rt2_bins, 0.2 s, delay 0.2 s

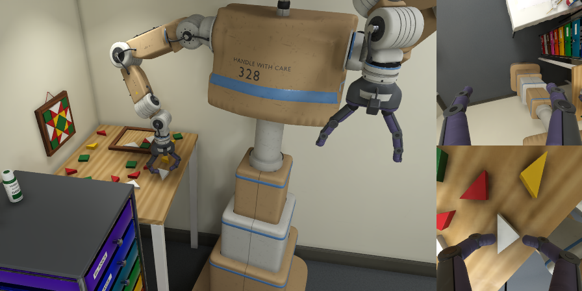R 83 -392 13, 0 0 -100, -69 73 0, 41, tips 0 -29 130, 0 28 131. L 409 257 480, 0 0 -100, 0 -100 0, 126, tips 0 75 146, 0 -74 147. Base. Camera 1058 190 840, -80 -29 -53, -36 93 3

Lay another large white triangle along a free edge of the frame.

0 128 128 128 128 128 128 172 128 128 128 128 128 128 128 128 128 128 128 128 0 128 128 128 128 128 128 128 128 128
